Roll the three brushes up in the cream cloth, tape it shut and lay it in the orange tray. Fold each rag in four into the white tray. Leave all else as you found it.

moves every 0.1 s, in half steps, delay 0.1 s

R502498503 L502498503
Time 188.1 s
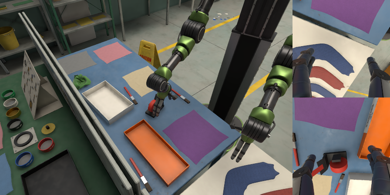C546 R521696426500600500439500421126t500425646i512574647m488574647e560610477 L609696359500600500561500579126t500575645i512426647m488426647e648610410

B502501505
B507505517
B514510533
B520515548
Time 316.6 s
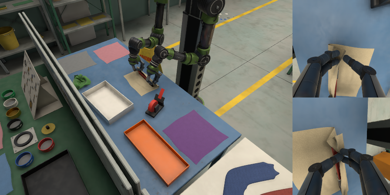C546 R485719542534592522577460549000t500496642i512505644m488506644e520690609 L508717500501600500418501443006t500512645i512489647m488489647e598691537

Lt500495500i500505500m500505500
Lt500495500i500505500m500505500
Lt500495500i500505500m500505500
Lt500495500i500506500m500506500
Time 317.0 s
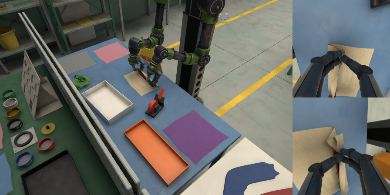C546 R485719542534592522577460549000t500496642i512505644m488506644e520690609 L508717500501600500418501443000t500506646i512494647m488494647e598691537

Lt500498499i500502499m500502499
Lt500491496i500507497m500508497
Lt500484492i500512494m500513494
Lt500481490i500515493m500516493
Lm500515493
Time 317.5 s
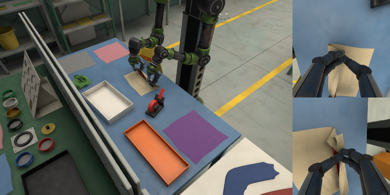C546 R485719542534592522577460549000t500496642i512505644m488506644e520690609 L508717500501600500418501443000t500504646i512496647m488496647e598691537

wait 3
L500498500
R500496500t500508496i500493497m500493497 L499498498501500497500
R500496500498500501500t500497501i500502501m500502501
R500494500498500504500t500490503i500508502m500507502 L498500497502500496500
R500494500496500505500t500488504i500510503m500509503 L498500497504500495500
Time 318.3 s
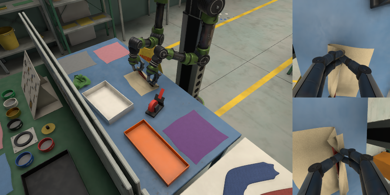C546 R484718542534592521578460549000t500494642i512506644m488507645e520690609 L508717500502600501418502443000t500504646i512496647m488496647e597691537

R500492500496500505500t500487503i500511502m500511502 L497500495504500495500
R500492500496500505500t500493501i500506501m500506501 L497500495504500495500
R500492500497500507500t500494500i500506500m500506500 L497500495504500495500
R498488501495498508500 L497502495505500492500
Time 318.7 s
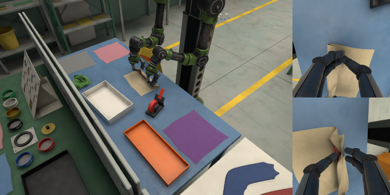C546 R484717542531593519579463550018t500482646i512517647m488516647e520690610 L507717499505600503418506443000t500504646i512496647m488497647e595691536

R498484501493498511500t500497500i500504500m500504500 L495502496505498492500
R497480502491500513500t500497500i500504500m500504500 L494502494505498492500
R495480503489500516500 L494502494505498492500
R492478505488500519500t500498500m500503500 L496502493505498492500
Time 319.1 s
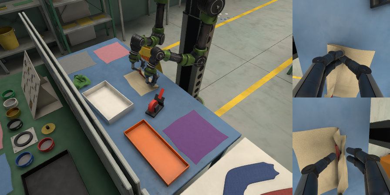C546 R483715542525596516581471552026t500478646i512521647m488521647e522690612 L506718498509599506419511443000t500504646i512496647m488497647e591691535

R489476509488500519500 L494504494505498492500
R488478515488500519500t500499500i500501500 L497504495505498492500
R486482519488500519500 L498504497506498494500
R483484522487500520500 L498502497504498495500
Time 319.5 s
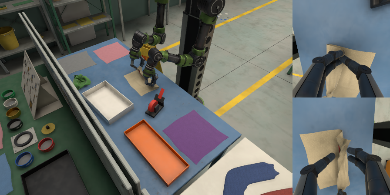C546 R481711543514599509583484553029t500476646i512523647m488523647e524691616 L505718497514599509420516442000t500504646i512496647m488497647e587691533

R482488523488500519500 L499502498504498495500
R483490522489500516500 L498500501502498496500
R487492517493500511500 L498500501
R492494514495500508500
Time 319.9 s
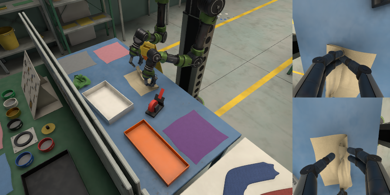C546 R478709547504600502584496554030t500476646i512523647m488523647e527691622 L505719497516598512421520442000t500504646i512496647m488497647e585691532

R495496508
R499498506499500503500
hold
R501500502
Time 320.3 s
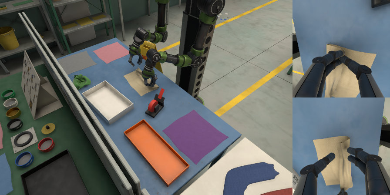C546 R476709548501600500584499554030t500476646i512523647m488523647e529691624 L505719497516598512422520441000t500504646i512496647m488497647e584691532

hold
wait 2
L500500500502500499500
L499504498502498496500
L498508497506498494500
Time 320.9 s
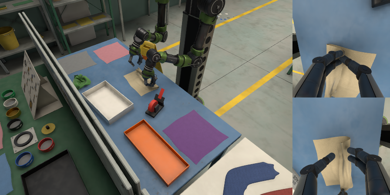C546 R476709548501600500584499554030t500476646i512523647m488523647e529691625 L505719497517598512422521441000t500504646i512496647m488497647e584691532

L495512496506498491500
L493516497510498489500
L492518495509498487500
L495522496509496487500
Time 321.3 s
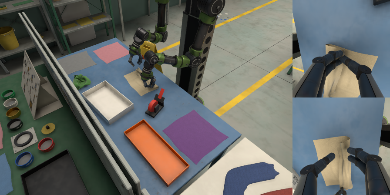C546 R476709548501600500584499554030t500476646i512523647m488523647e529691624 L504721496522596517424527442000t500504646i512496647m488497647e581690530

L496522498508496490500
L497522499506496491500
L500520500507498493500
L501514502
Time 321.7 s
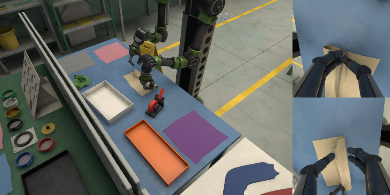C546 R476709548501600500584499554030t500476646i512523647m488523647e529691625 L503725496527594521427534441000t500504646i512496647m488497647e577689528

L501508502502500496500
L501504502
hold
hold
